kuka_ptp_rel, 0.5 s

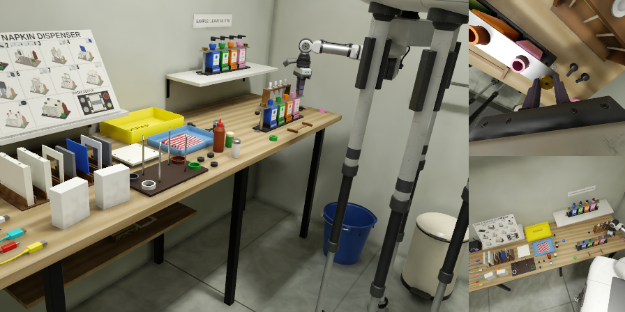R joints 45 88 -89 105 88 -92 156, 730 68 128, 0 0 -100, 100 -10 0, 25. Torso joints 653. Base. Camera -1062 1085 581, 86 -34 -38, -33 -94 8

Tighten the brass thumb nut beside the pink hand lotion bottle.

PTP_REL {A1 0.02, A2 -0.01, A3 -0.16, A4 0.03, A5 -0.03, A6 0.13, A7 -6.68}
GRIP(36.9)
SET_torso({t1 2.1})
